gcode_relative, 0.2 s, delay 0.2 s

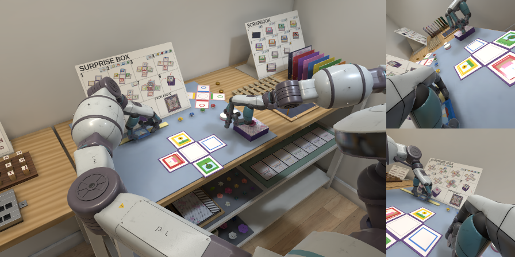R 738 -188 886, 20 40 -90, 94 17 28, 0, tips 29 54 100, 26 59 153, 8 54 93. L 931 80 840, 0 0 -100, 1 100 0, 35, tips 23 -20 140, 23 -97 142, 9 -54 93. Base. Camera 106 455 1548, 64 -47 -61, -60 -80 0

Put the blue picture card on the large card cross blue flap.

T2 G91 G1 X0.0 Y0.0 Z0.0 A0.0 B0.0 C0.0 S35.0
T2 M100 (index) -0.3 1.1 -2.0
